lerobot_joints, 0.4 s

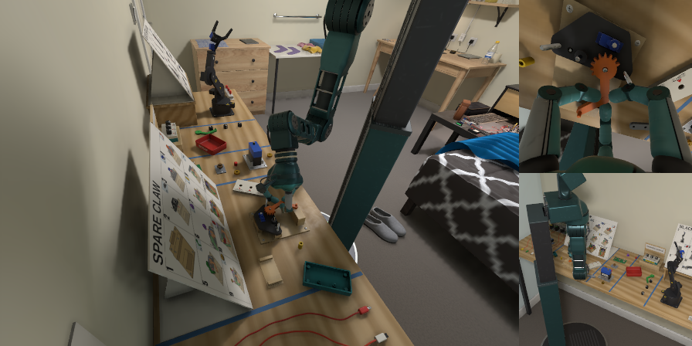R joints -74 0 121 30 -92 138, 117 330 38, 0 2 -100, 57 -82 -1, 14, tips 0 -16 136, 12 7 136, -13 7 136. Torso joints 670. Base. Camera 13 814 565, 27 -72 -64, -92 -38 5
{"j1.pos": -74.1, "j2.pos": 0.2, "j3.pos": 120.8, "j4.pos": 29.7, "j5.pos": -91.6, "j6.pos": 138.2, "grip.pos": 9, "thumb_x.pos": 0.0, "thumb_y.pos": -16.2, "thumb_z.pos": 136.1, "index_x.pos": 12.5, "index_y.pos": 7.2, "index_z.pos": 135.8, "middle_x.pos": -12.7, "middle_y.pos": 7.3, "middle_z.pos": 136.0, "t1.pos": 670.0, "forward.pos": 0.0, "left.pos": 0.0, "turn_left.pos": 0.0}

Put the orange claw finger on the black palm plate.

{"j1.pos": -74.1, "j2.pos": -0.1, "j3.pos": 120.6, "j4.pos": 29.7, "j5.pos": -91.1, "j6.pos": 137.9, "grip.pos": 0, "thumb_x.pos": 0.0, "thumb_y.pos": -10.5, "thumb_z.pos": 132.5, "index_x.pos": 8.4, "index_y.pos": 1.2, "index_z.pos": 132.8, "middle_x.pos": -9.7, "middle_y.pos": 1.3, "middle_z.pos": 132.9, "t1.pos": 670.0, "forward.pos": 0.1, "left.pos": 0.0, "turn_left.pos": 0.0}
